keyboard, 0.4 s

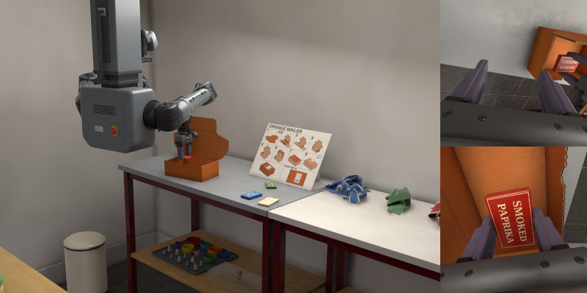R -194 689 2813, 0 100 0, -56 -1 -83, 54. L -366 580 2969, 28 94 -19, 79 -34 -52, 72. Base. Camera 790, 0 22 98, 100 0 0

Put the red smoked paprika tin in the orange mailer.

R> a5 f72 w4 x10
